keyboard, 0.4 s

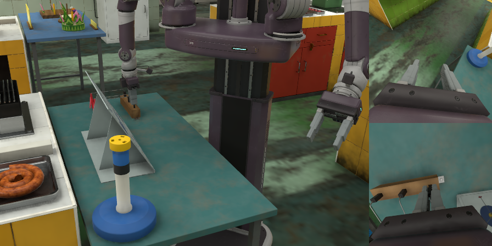R -224 692 1734, 8 100 2, 39 -1 -92, 11. L 346 456 899, -49 64 -59, -77 -1 63, 56. Base. Camera 766, 0 42 91, 100 -1 0

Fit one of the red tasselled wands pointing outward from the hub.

R> a5 r84 s4 x11
